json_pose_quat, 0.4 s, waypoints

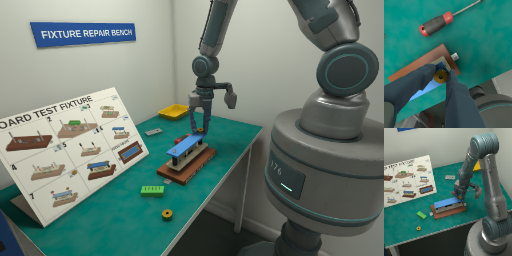R 298 -307 109, 1 0 -100, -99 15 -1, 28. Base. Camera 589 408 483, -29 -86 -43, -95 32 0
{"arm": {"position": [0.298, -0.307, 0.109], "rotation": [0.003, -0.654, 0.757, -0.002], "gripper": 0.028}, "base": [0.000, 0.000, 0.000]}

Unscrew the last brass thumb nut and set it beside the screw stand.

{"arm": {"position": [0.298, -0.313, 0.109], "rotation": [0.001, -0.829, 0.559, -0.004], "gripper": 0.039}}
